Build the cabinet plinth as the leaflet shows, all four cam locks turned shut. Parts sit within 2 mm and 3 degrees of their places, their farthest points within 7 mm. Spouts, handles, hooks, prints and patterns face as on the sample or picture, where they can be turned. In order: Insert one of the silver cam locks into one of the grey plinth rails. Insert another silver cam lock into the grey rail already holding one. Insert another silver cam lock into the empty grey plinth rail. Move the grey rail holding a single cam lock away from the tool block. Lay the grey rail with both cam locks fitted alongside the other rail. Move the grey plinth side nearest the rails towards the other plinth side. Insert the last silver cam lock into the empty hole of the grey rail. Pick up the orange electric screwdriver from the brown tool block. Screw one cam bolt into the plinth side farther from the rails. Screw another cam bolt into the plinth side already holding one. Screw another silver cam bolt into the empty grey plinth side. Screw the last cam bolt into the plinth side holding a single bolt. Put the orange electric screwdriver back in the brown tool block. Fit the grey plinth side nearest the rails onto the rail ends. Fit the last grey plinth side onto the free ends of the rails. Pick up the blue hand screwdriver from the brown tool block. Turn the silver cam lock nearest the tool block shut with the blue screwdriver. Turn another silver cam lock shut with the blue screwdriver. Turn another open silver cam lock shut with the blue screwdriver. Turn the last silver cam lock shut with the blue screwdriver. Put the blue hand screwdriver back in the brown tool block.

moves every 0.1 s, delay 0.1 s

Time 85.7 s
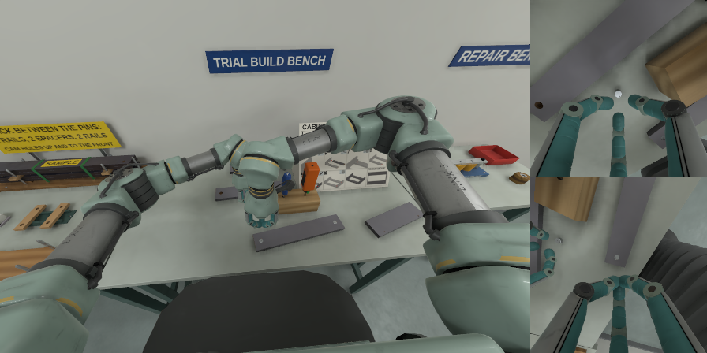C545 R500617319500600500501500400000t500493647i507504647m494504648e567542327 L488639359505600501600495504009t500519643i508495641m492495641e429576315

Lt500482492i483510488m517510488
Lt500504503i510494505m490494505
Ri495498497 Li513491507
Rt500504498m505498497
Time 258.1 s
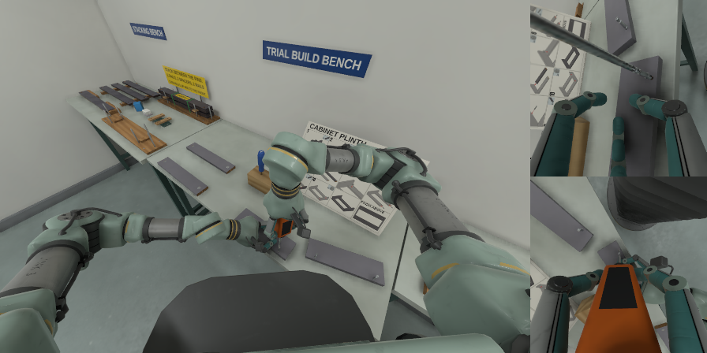C545 R513608312501600500401501514036t500471645i527514645m485511645e578570325 L510645325579557523497541409037t500526646i524486647m477487646e398591295

R501501499 Lt500512504m494501501
Lm494500501
R501501499 Lt500512503
R501502500 Lt500513503m494500502
hold
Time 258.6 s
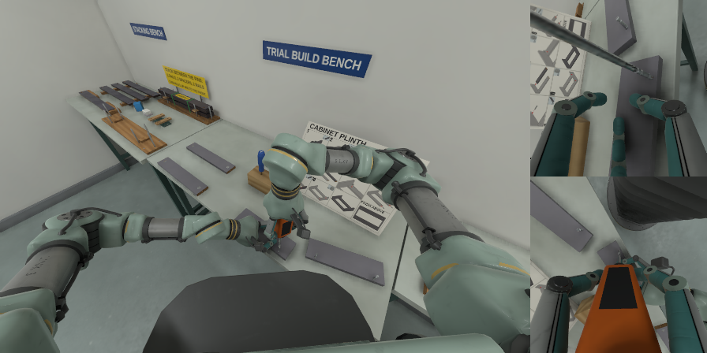C545 R513609312501600500401501514036t500471645i527514645m486511645e578570325 L509644325579557523497541409038t500526646i524486647m476487646e398591296

Lm493500502
R501502499 Lt500513503m493499502
hold
Lt500514503
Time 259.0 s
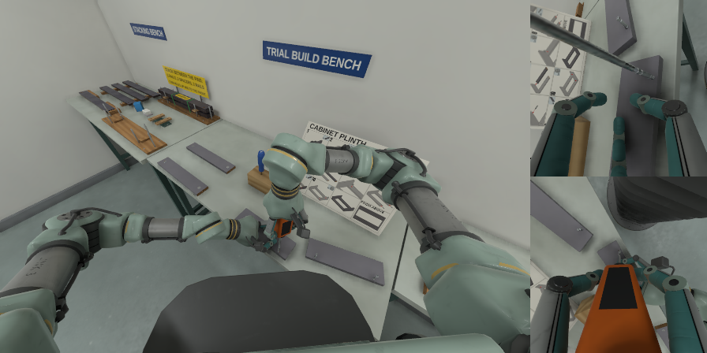C545 R513609313501600500401501514036t500471645i527514645m486511645e578570325 L509644325579557523497541409038t500527646i524486647m476487646e398591296

hold
R501503499 Lm493498502
hold
hold
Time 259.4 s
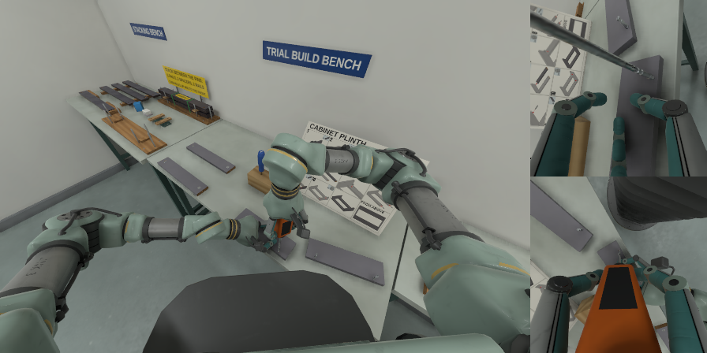C545 R513609313501600501401501514036t500471645i527514645m486511645e578570325 L509644325579557523497541409039t500527646i524486647m476487647e398591296

R501499499 Lm493498501
R502496498
R502492498500499501500
R502490498
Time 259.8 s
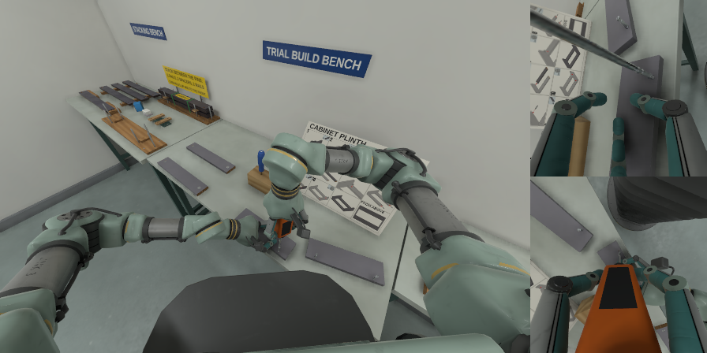C545 R513609312501600500401501514036t500471645i527514645m486511645e578570325 L510644325579557523497541409040t500527646i524486647m476486647e398591296

R502490499 Lt500513503
hold
hold
hold
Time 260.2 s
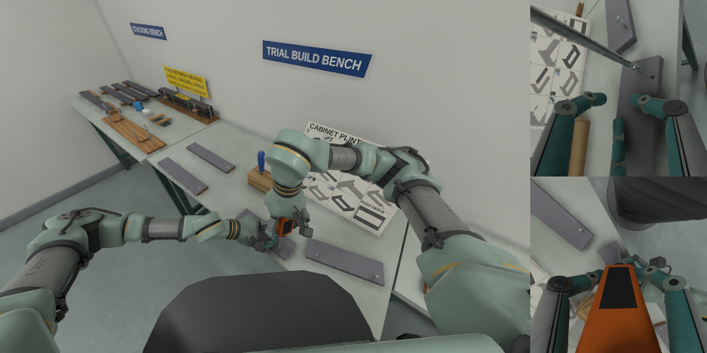C545 R514606312500600501401500513036t500471645i527514645m486511645e579569325 L509644325579557523497541409040t500527646i524486647m475485646e398591295

hold
R500499499
R500501499 Lt500512503m494500502
R500502500
R501502500
R501501500
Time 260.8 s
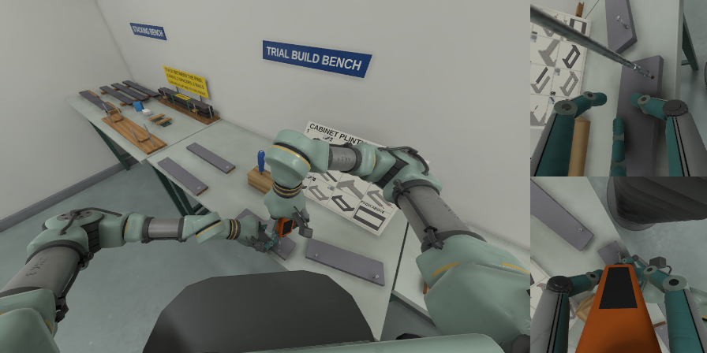C545 R513607312500600501401500513036t500471645i527514645m486511645e579569325 L509644325579557523497541409040t500527646i524486647m475486647e398591295

hold
hold
hold
hold
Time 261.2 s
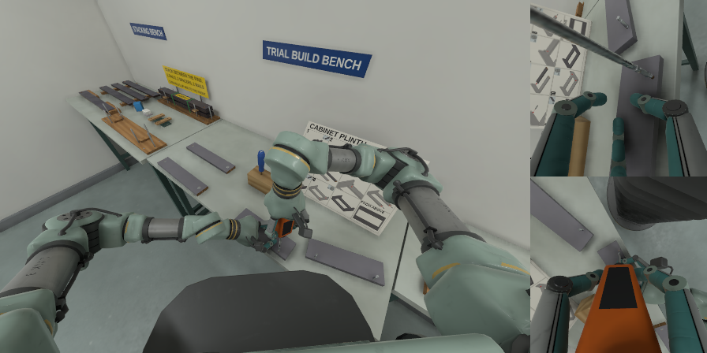C545 R514608312500600501401500513036t500471645i527514645m486511645e579570325 L509644325579557523497541409040t500527646i524486647m476486647e398591295

R501500499 Lm494501501
R501501500 Lt500511503
R501502500
hold
R500501499
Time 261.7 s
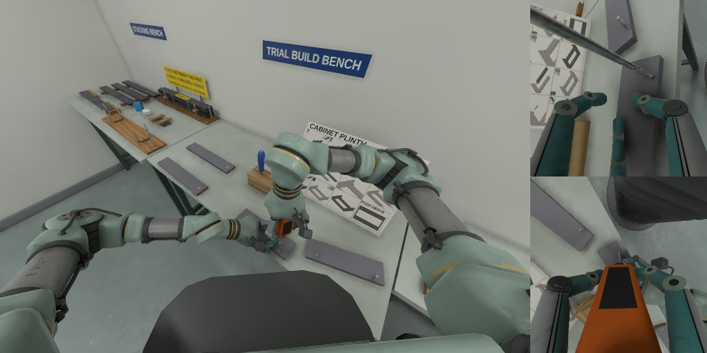C545 R514608312500600501401500513036t500471645i527514645m486511645e579570325 L509644325579557523497541409040t500527646i524486647m475486647e398591295

R500501499m535481469 Lm495501501
R500501499
R501501499
R501501499
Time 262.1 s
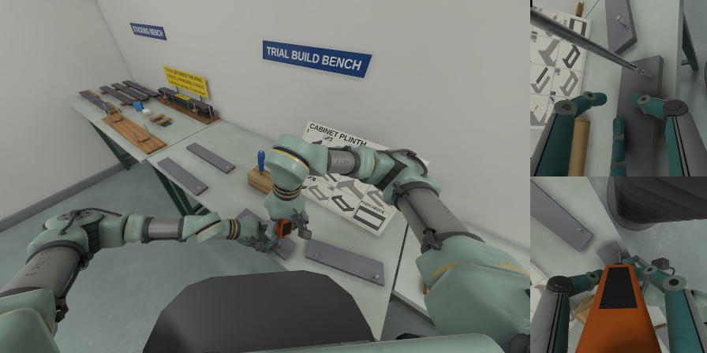C545 R514609312500600501401500513036t500471645i527514645m485511645e579571325 L509644325579557523497541409040t500527646i524486647m475485647e398591295

R501501499
Lm495502501
R501502500 Lt500510503
hold
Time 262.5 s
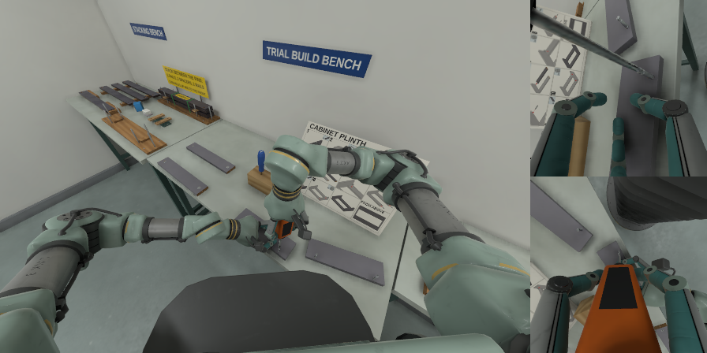C545 R514609312500600501401500513036t500471645i527514645m485511645e579571325 L509644325579557523497541409040t500527646i524486647m475485647e398591295

hold
R501503499
hold
R501502499
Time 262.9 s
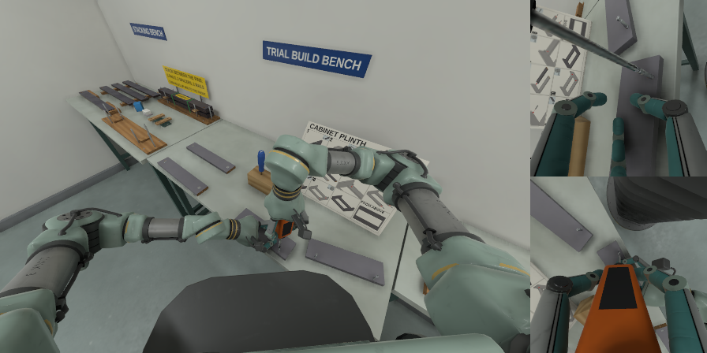C545 R514610312500600501401500513036t500471645i527514645m486511645e579571325 L509644325579557523497541409040t500527646i524486647m475485647e398591296

hold
hold
R501502499500501500500 Lt500510502m495503500
R501504499
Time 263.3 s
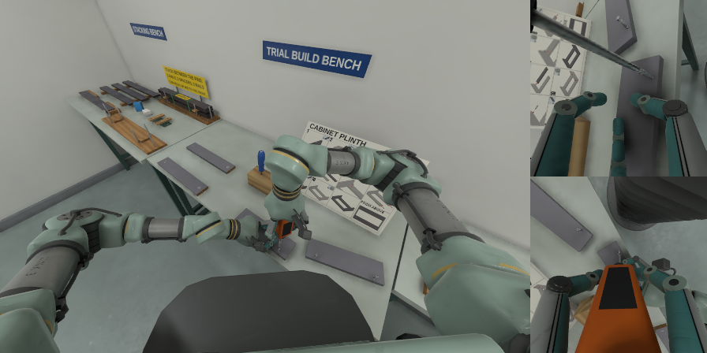C545 R514610312500600501401500513036t500471645i527514645m486511645e579571325 L509644325579557523497541409040t500527646i524486647m475485647e398591296

R501506499
R500507499 Lm496503501
R500508499
Lt500503501i497502499m500502500
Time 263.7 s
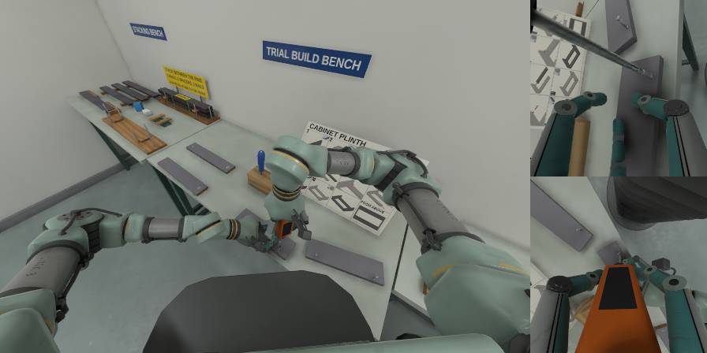C545 R513610313500600501401500514036t500471645i528514645m486511645e579571325 L509644325579557524497542409040t500527646i524486647m475486646e398591296

Ri459479472m533478469 Lt500497500i493504497m506504498
R501508500 Lt500496499i493504497
Lm505504498
Lt500501501i499500500m501502500
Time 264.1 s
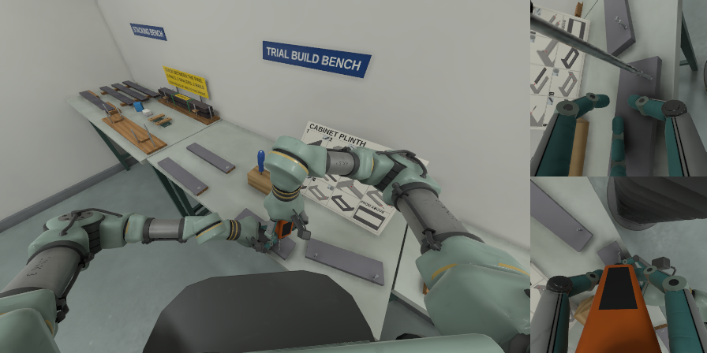C545 R513610313500600501401500513036t500471645i527514645m485511645e579571325 L509645325579557523497541409027t500521644i518489644m481488645e398592296

R501508499 Lt500504502i502499501m498500501
Li503498502
Lt500506502i504498501m496499501
R501508499 Lt500506503
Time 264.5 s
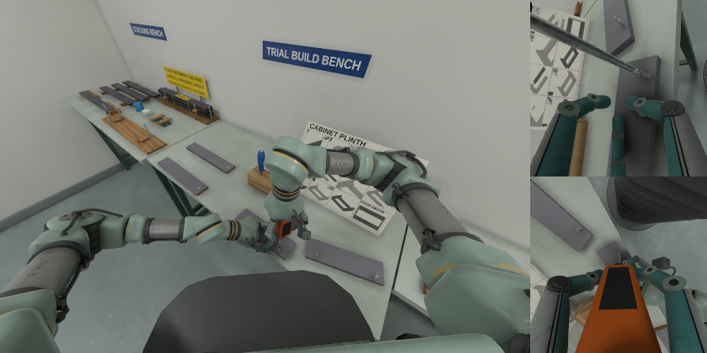C545 R513610313500600500401500513036t500471645i527514645m485511645e579571325 L509646325579557523497541409027t500520643i519488645m482489644e398592296

Li502499501m495499502
R501508499
Li501499501m496499502
R501508499 Lt500506502
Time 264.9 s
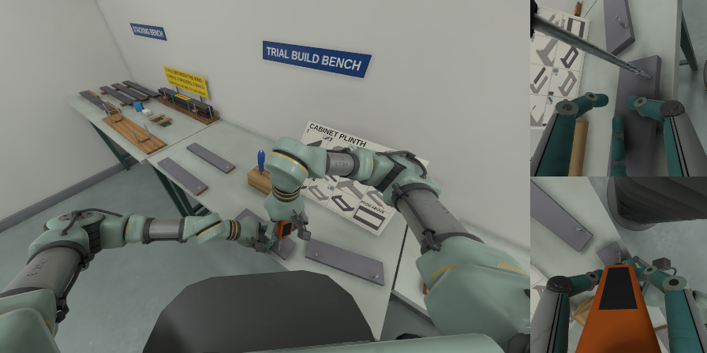C545 R514611313500600501401500513036t500471645i527514645m485511645e579572325 L509645325579557523497541409030t500521644i522487646m481488645e398592296

hold
Li501500500
R501508499 Lm496499501
hold
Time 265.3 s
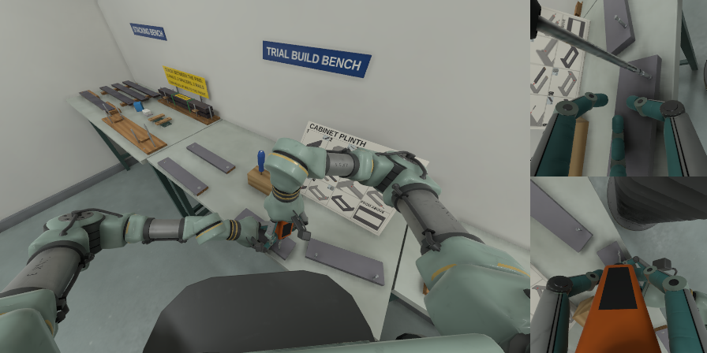C545 R513611313500600501401500513036t500471645i527514645m485511645e579572325 L509645325579557523497541409030t500521644i522487646m481488645e398592296

hold
R501508499
hold
hold
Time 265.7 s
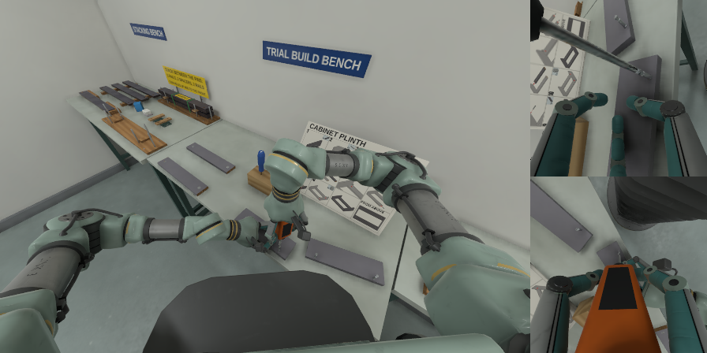C545 R513611313500600501401500513036t500471645i527514645m485511645e579572325 L509645325579557523497541409031t500521644i523487646m481488645e398592296

R501508499
hold
hold
hold
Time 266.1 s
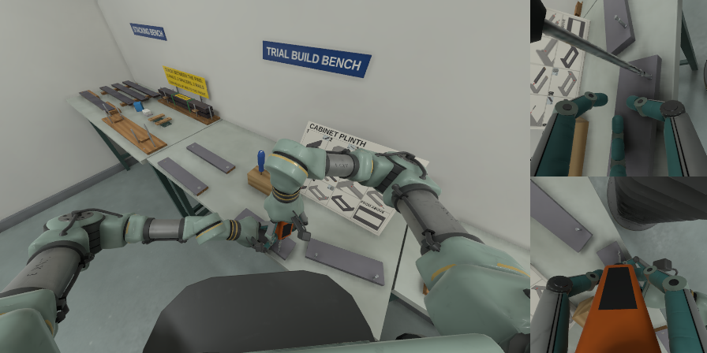C545 R513612313500600501401500512036t500471645i527514645m486511645e579572325 L509645325579557523497541409031t500521644i523487646m481487645e398592296

R501500499
R502493499
R506487499500502502500
R514482499500501503500
